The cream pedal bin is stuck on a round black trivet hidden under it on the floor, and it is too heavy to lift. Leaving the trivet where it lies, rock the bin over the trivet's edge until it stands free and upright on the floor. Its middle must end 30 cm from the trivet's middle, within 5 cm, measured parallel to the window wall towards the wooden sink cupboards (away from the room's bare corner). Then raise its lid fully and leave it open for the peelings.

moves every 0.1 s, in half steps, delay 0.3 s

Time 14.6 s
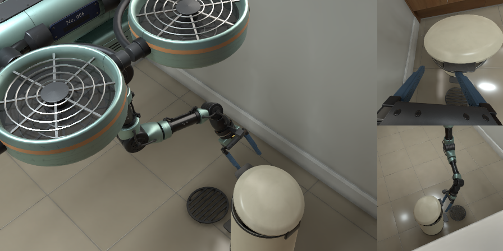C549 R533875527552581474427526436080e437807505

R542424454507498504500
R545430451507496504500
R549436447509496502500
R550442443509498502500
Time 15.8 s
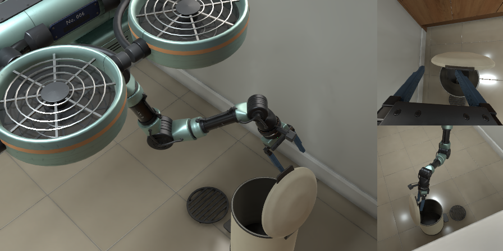C549 R562833493546588490428531437080e462802503

R530498468
R526498472
R519500479
R512502487
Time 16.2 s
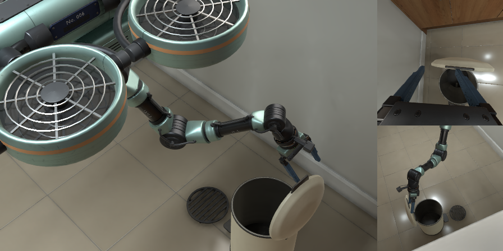C549 R571831483545589492429530437080e472797499

hold
R501500499
hold
hold
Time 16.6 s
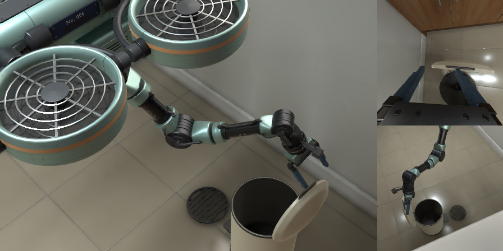C549 R576831478545589492429530437080e476795497

R492496509
R481492521
R465488541
R450480557
R445472563
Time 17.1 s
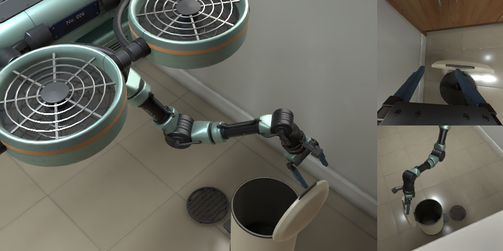C549 R574830480545589492429531437080e475795498

R449470559
R461476543
R476484527
R489494515
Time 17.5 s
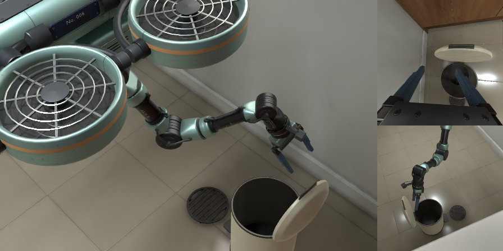C549 R564825492546589492429531437080e467800501

hold
hold
hold
hold
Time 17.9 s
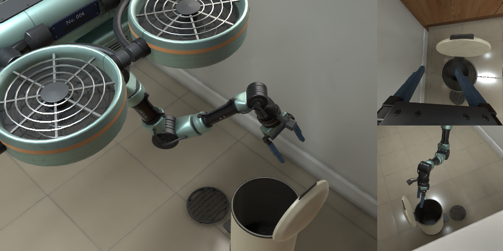C549 R559822497545589492429531437080e464801503

hold
hold
hold
hold
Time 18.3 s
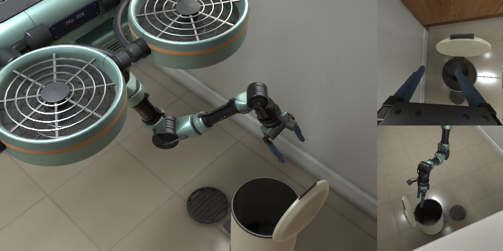C549 R559822497545589492429531437080e464801503

hold
hold
hold
hold
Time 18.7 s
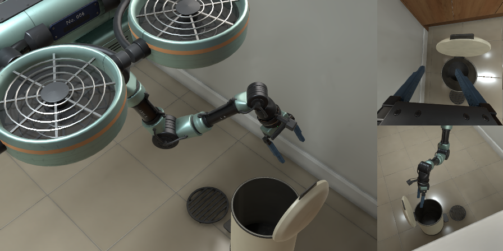C549 R559822497545589492429531437080e464801503

done
